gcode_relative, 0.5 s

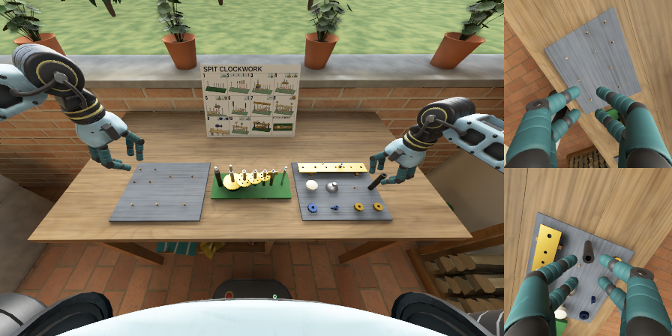R 448 -425 111, 0 0 -100, -92 -39 0, 29, tips 19 -22 131, 19 23 131, -19 22 131, -19 -22 131. L 425 333 211, 0 0 -100, 89 -46 0, 21, tips 19 19 131, 19 -18 131, -19 -19 131, -19 18 131. Base. Head 0 52. Camera 128 0 552, 61 0 -79, 0 -100 0

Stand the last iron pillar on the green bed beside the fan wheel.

T1 G91 G1 X0.5 Y-0.4 Z-18.5 A0.0 B0.0 C0.0 S29.1
T2 G91 G1 X0.0 Y0.0 Z0.0 A0.0 B0.0 C0.0 S21.7
